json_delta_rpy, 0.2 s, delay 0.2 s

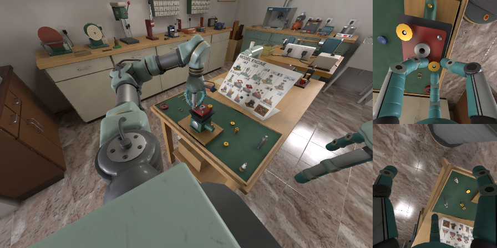R 383 -3 292, 0 0 -100, 0 100 0, 142, tips 0 -82 147, 71 41 147, -71 41 147. L 363 482 174, 0 0 -100, -64 -77 0, 28, tips 0 21 146, 19 -11 146, -19 -11 147. Base. Head 59 45. Camera 67 72 539, 37 61 -70, 85 -52 0

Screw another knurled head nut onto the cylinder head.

{"left": {"position": {"x": -0.1, "y": -0.5, "z": 2.2}, "grip": 0.22, "thumb": {"thumb_x": 0.0, "thumb_y": 2.5, "thumb_z": 0.0}, "index": {"index_x": 2.1, "index_y": -1.5, "index_z": 0.0}, "middle": {"middle_x": -2.4, "middle_y": -1.1, "middle_z": 0.0}}}
